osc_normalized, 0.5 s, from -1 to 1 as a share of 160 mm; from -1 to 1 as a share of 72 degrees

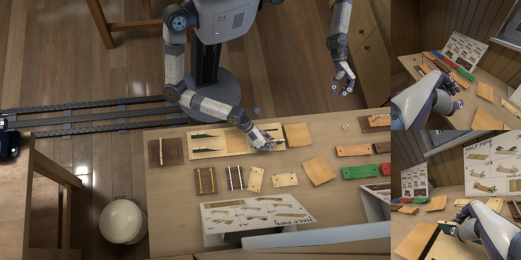R 622 53 65, 21 78 -60, 98 -19 10, 4, tips 14 38 125, 20 57 126, 5 56 125, -13 54 122, -26 53 109. L 539 381 203, 54 -57 -62, -73 -68 0, 18, tips 15 -30 124, 21 -64 125, 4 -63 125, -12 -64 121, -27 -66 109. Base. Camera 954 -473 1528, -33 13 -94, 34 94 1

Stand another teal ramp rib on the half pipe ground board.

[-0.003, -0.011, -0.025, 0.018, -0.005, -0.001, 1.00, 0.007, -0.128, 0.044, 0.003, 0.092, 0.033, -0.001, 0.026, 0.008, -0.003, 0.026, 0.008, -0.006, 0.010, 0.001, 0.000, 0.000, 0.000, 0.000, 0.000, 0.000, 0.62, 0.000, 0.000, 0.000, 0.000, 0.000, 0.000, 0.000, 0.000, 0.000, 0.000, 0.000, 0.000, 0.000, 0.000, 0.000, 0.000, 0.000, 0.000]
